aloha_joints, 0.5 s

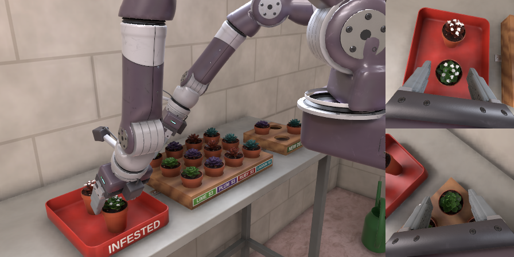R joints -29 78 -3 67 65 14 96, 592 163 942, 36 45 -82, 79 -61 1, 74. L joints 39 37 49 89 132 32 7, 441 383 929, 59 -3 -81, -6 -100 0, 74. Torso joints 848. Camera -124 688 1297, 68 -66 -32, -70 -71 -2
[0.678, 0.639, 0.847, 1.556, 2.312, 0.561, 0.116, 0.79, -0.506, 1.353, -0.058, 1.166, 1.141, 0.245, 1.669, 0.79, 0.848]

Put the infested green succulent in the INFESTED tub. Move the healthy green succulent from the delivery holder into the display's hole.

[0.696, 0.318, 0.803, 1.855, 2.207, 0.520, 0.217, 0.95, -0.500, 0.883, 0.217, 1.466, 1.569, 0.225, 1.224, 0.90, 0.848]
